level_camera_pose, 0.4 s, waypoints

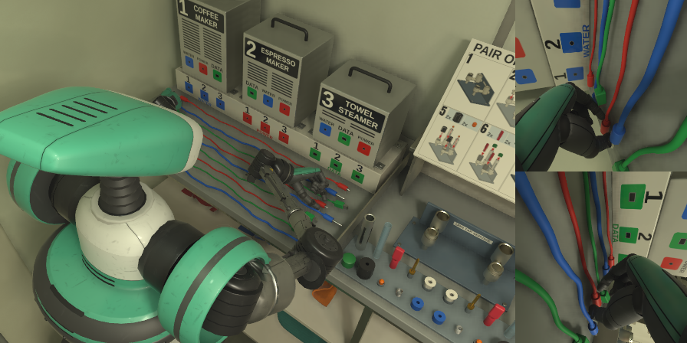R 216 971 857, 60 65 -47, 61 0 79, 13, tips 15 27 124, 15 66 125, 6 43 75, -10 40 66, -21 39 59. L -295 971 1256, -61 64 47, -62 0 -79, 12, tips 15 -28 124, 15 -66 126, 6 -44 74, -10 -40 66, -22 -39 60. Base. Camera 983, 3 71 71, 100 -4 0
R554743464560565453561500579013t500500500i500500500m500500500r500500500l500500500 L426743564439564547438500421012t500500500i500500500m500500500r500500500l500500500 B500500500

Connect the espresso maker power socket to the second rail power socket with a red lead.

R554743464560565453561501579009t500504500i500498500 L426743564439563547438499421008t500496500i500504500m500500499l500499500
